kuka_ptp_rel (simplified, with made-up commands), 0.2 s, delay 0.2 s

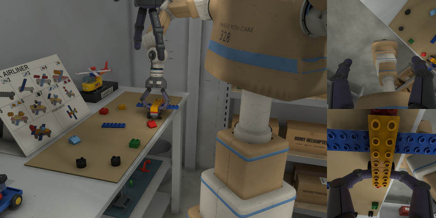R joints 64 88 -107 129 -41 -22 -28, 202 -390 845, 13 17 -98, -82 57 0, 26, tips 0 -22 129, 0 20 130. L joints 143 -13 -133 71 -51 65 -92, 407 45 1196, 0 0 -100, 0 -100 0, 126, tips 0 75 146, 0 -74 147. Torso joints 567. Base. Camera 684 723 1326, -40 -84 -36, -91 42 0

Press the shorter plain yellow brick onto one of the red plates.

R: PTP_REL {A1 0.11, A2 0.13, A3 0.14, A4 0.15, A5 -0.26, A6 0.07, A7 0.12}
R: GRIP(30.1)
R: SET_thumb({thumb_x 0.0, thumb_y -7.3, thumb_z 1.2})
R: SET_index({index_x 0.0, index_y 9.9, index_z 2.1})
